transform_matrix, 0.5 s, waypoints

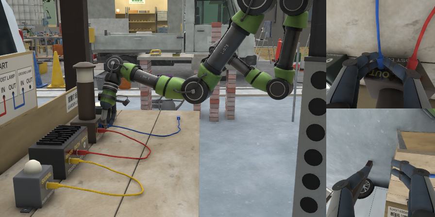R 538 -262 952, 33 -3 -94, -57 79 -22, 46, tips 0 -32 146, 12 31 147, -12 31 147. L 631 378 874, 24 -13 -96, -33 92 -20, 7, tips 0 13 143, 12 -12 146, -12 -11 146. Base. Camera -399 1438 1290, 56 -79 -23, -82 -58 -1
right matrix: -0.757 -0.566 0.327 0.538 -0.606 0.795 -0.029 -0.262 -0.244 -0.220 -0.945 0.952; gripper: 0.046; thumb: 0.000 -0.032 0.146; index: 0.012 0.031 0.147; middle: -0.012 0.031 0.147
left matrix: -0.912 -0.335 0.236 0.631 -0.370 0.920 -0.126 0.378 -0.175 -0.202 -0.964 0.874; gripper: 0.007; thumb: 0.000 0.013 0.143; index: 0.012 -0.012 0.146; middle: -0.012 -0.011 0.146
base: 0.000 0.000 0.000

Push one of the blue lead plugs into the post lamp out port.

right matrix: -0.757 -0.566 0.326 0.540 -0.607 0.794 -0.031 -0.261 -0.241 -0.221 -0.945 0.951; gripper: 0.047; index: 0.012 0.032 0.147; middle: -0.012 0.032 0.147
left matrix: -0.923 -0.292 0.252 0.631 -0.327 0.938 -0.110 0.372 -0.204 -0.184 -0.961 0.897; gripper: 0.025; thumb: 0.000 0.023 0.144; index: 0.012 -0.023 0.146; middle: -0.012 -0.024 0.147
base: 0.001 0.000 0.000
